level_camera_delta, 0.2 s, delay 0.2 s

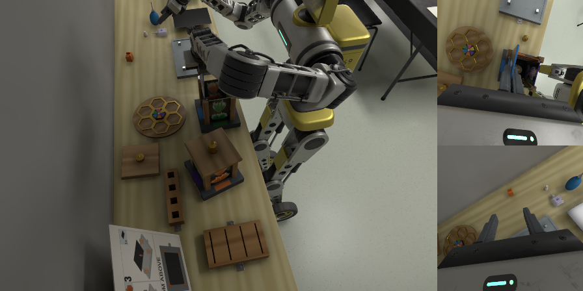R -244 716 1110, -70 71 11, 15 0 99, 54. L -68 709 773, -9 91 40, 98 0 21, 2. Base. Camera 972, -1 84 54, 100 1 0

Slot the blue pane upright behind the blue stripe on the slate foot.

R500500500 L500509500500500500498 B500500500
